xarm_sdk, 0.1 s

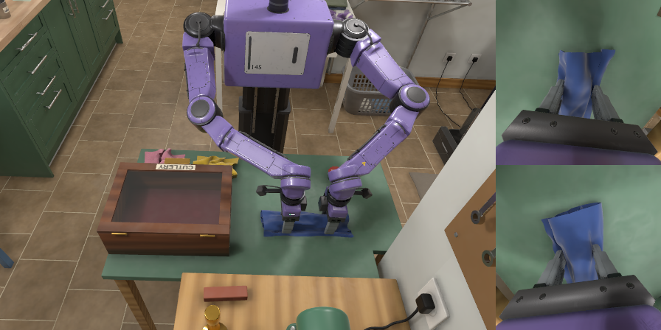R 543 41 19, 0 0 -100, -100 0 0, 53. L 544 172 20, -1 -1 -100, 100 -1 -1, 53. Base. Camera 1150 -117 931, -68 3 -73, 0 100 4
right.set_servo_cartesian([543.1, 40.6, 19.3, 179.8, -0.1, -90.3])
right.set_gripper_position(481)
left.set_servo_cartesian([544.3, 172.3, 20.4, -179.7, 0.4, 89.5])
left.set_gripper_position(480)
base.move(0.0, 0.0, 0.0)

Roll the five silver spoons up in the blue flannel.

right.set_servo_cartesian([546.8, 40.7, 20.1, 180.0, -0.1, -90.3])
left.set_servo_cartesian([547.2, 171.7, 20.3, -179.9, 0.3, 89.5])
left.set_gripper_position(479)
